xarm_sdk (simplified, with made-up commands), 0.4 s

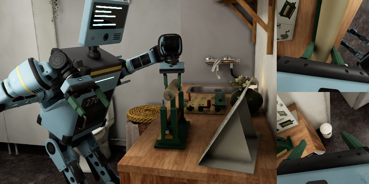R 464 -442 1140, 70 -6 -71, -8 -100 0, 110. L 544 23 1117, 0 0 -100, -96 -29 0, 49. Base. Camera 1073 -1136 1381, -51 83 -21, 86 52 -6
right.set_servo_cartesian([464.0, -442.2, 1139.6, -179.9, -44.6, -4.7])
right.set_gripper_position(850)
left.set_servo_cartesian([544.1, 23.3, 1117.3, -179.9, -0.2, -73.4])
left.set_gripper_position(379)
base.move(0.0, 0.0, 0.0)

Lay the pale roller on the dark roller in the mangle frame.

right.set_servo_cartesian([463.6, -441.9, 1139.9, -179.9, -44.6, -4.7])
left.set_servo_cartesian([543.3, 24.5, 1081.3, -179.8, -0.2, -73.4])
left.set_gripper_position(310)
